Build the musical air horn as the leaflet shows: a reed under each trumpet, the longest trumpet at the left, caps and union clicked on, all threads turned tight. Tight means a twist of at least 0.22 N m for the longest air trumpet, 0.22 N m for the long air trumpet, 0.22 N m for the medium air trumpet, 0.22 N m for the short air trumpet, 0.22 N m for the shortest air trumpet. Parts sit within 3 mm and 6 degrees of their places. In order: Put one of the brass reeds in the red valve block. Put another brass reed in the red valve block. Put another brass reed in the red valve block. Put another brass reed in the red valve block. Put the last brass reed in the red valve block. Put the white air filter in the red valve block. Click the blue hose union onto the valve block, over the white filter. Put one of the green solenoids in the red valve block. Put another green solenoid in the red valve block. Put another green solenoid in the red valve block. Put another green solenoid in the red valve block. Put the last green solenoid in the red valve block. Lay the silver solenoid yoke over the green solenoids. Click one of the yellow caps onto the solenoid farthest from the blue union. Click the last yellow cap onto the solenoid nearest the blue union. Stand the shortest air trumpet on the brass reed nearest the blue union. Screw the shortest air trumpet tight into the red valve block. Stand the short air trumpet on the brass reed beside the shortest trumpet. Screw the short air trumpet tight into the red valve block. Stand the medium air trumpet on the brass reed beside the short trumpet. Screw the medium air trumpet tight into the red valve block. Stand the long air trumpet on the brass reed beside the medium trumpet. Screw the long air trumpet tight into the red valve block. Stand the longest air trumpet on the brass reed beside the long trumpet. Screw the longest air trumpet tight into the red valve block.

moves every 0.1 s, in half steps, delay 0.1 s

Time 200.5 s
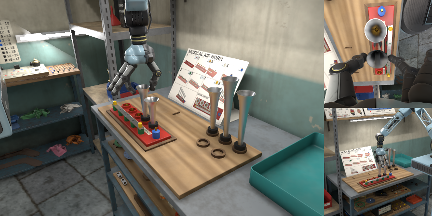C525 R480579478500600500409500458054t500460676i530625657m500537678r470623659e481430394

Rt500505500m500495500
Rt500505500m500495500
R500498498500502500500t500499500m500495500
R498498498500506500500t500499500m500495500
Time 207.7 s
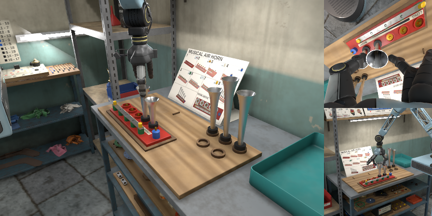C525 R480579479501600500479500598058t500458676i530625657m500539678r470623659e457418413

R498500498500396502500
R500500498500398502500e549518460
R498498498500406500500
R500500498502420500500
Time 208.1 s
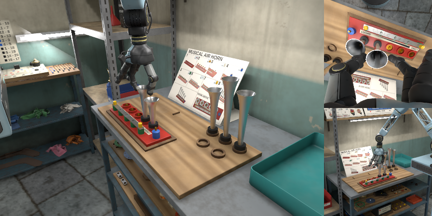C525 R480579479500600500418500557058t500458676i530625657m500539678r470623659e466421406

R500500498502452500500
R500500500
hold
hold
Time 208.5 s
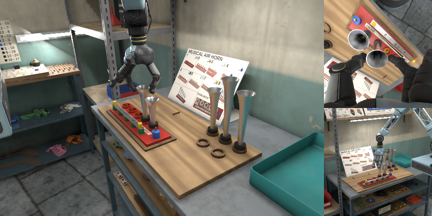C525 R479579479501600501407500538058t500458676i530625657m500539678r470623659e469422403

R502500500500504500500t500502500m500498500r500502498
Rt500505500m500495500
R500500500500504500500t500505500
Rt500505500m500495500
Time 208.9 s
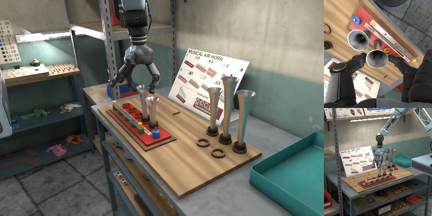C525 R480579479501600501408500539053t500460676i530625657m500536678r470622659e468422404

R498500500500502500500t500499500m500495500
R498500500500502500500t500499500m500495500
Rm500495500
R500498498500506500500m500495500
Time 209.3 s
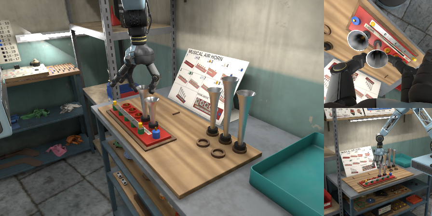C525 R480579479501600501409500541048t500460676i530625657m500531678r470622659e468422404

R500498498500524500500t500504499m500496499r500502498
R500500500500546500500t500510498i500497503m500488496r500499500
R500500502498572500500t500515497i500493506m500479493r500495504
R502500502500594500500t500515497i500492507m500479493r500493506
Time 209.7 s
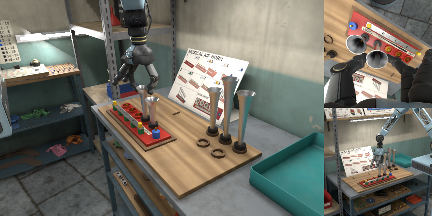C525 R480579479500600500421500562043t500462676i530623658m500528678r470619662e466421405

R502498502500604500500t500515497i500492506m500478493r500494504
R502498500500604500500i500492506r500495503
R502498500500604500500i500492506m500478493r500496503
R502498500498604498500i500492505r500492505
